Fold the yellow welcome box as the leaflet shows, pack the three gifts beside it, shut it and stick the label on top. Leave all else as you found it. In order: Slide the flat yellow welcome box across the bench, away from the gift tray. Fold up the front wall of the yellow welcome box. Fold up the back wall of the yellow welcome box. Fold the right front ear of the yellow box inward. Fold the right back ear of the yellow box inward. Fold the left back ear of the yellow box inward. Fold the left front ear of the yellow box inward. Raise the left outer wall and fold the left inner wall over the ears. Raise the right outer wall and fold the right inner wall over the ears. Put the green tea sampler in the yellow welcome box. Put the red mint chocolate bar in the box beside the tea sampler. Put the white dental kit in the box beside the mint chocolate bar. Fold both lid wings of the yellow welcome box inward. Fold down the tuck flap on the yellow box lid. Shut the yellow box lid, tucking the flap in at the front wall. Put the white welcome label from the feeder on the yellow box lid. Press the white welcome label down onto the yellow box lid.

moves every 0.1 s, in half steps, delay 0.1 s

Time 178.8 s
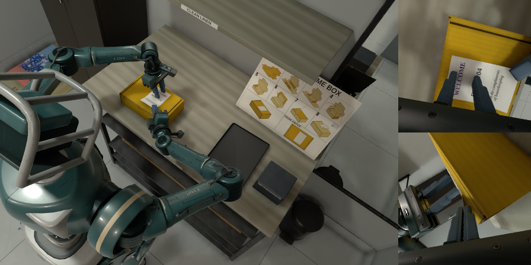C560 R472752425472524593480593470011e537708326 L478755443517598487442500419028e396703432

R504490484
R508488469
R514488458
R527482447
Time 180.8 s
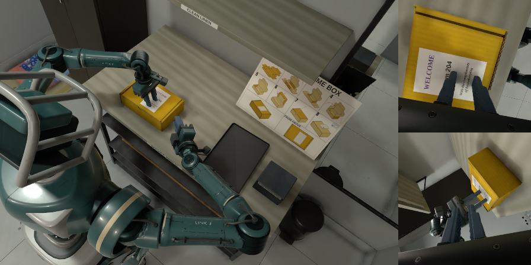C560 R496734398472523593480593470014e547693287 L470756432517598488442500419028e386704434

hold
R500500500500500500540 L496476501500500500532
R500500500500500500540 L487450503
R500500500500500500540 L469434507
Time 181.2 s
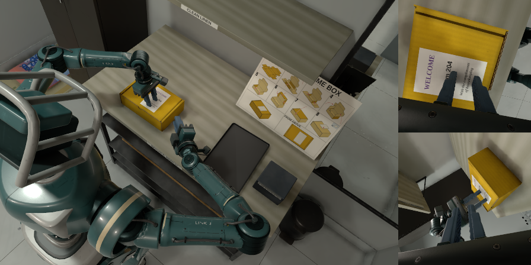C560 R496734398472524593480593470019e547693287 L470752432517598488442500419032e385701434

R500500500500500500536 L448436512
L426436517
L413436520
L408436521
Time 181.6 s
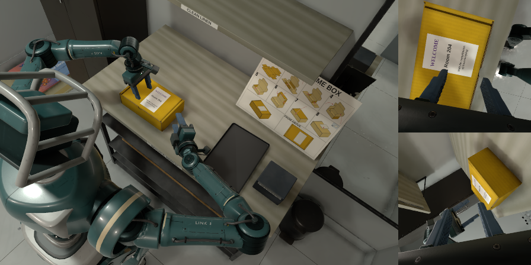C560 R496734398472523593480593470054e547694287 L458739435517598488442500419060e372696435

L406436522
L406438522
L411442519
L443462513
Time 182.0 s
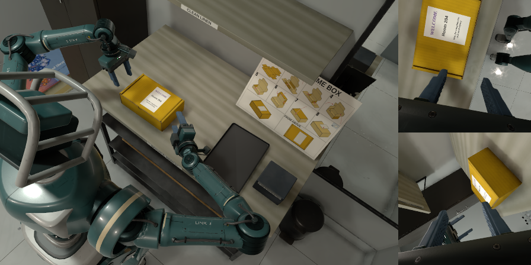C560 R496734398472523593480593470060e547694287 L438726439517598488442500419060e356692432

L478486505
hold
hold
hold
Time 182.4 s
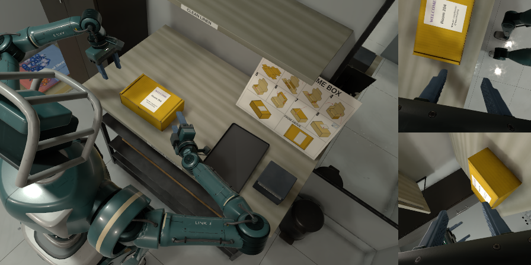C560 R496734398472523593480593470060e547694287 L433722440517598488442500419060e354691432

hold
L546528491500500500468e535498509
L587556480502500499500e568508517
L609570475
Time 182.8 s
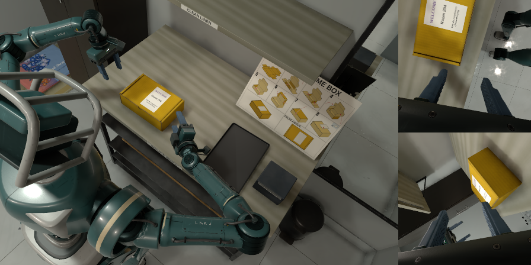C560 R495734398472524593480593470060e547694287 L439727439517598488441500419055e360692433

L607568475
L605572474502502499500
L600570477
L576568484
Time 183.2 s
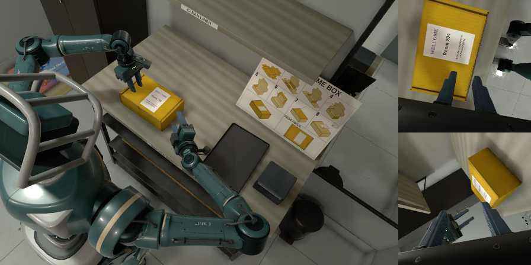C560 R496734398472524593480593470060e547694287 L461741434517598489441501419028e380697435

L548564489
L521554497501500496500
L508540500
L500528500
